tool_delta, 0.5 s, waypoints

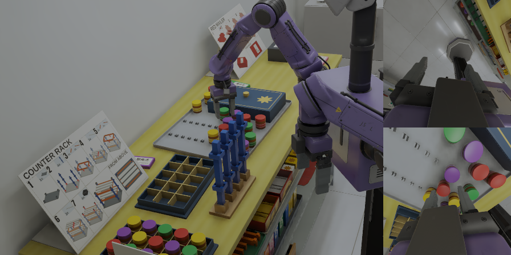R 36 933 1737, 0 100 0, 96 0 30, 52. L 211 688 934, 0 100 0, -21 0 98, 94. Base. Camera 1035, -5 49 87, 99 11 0

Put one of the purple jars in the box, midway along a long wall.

R572575512499501521500 L500500500500500500500 B500500500
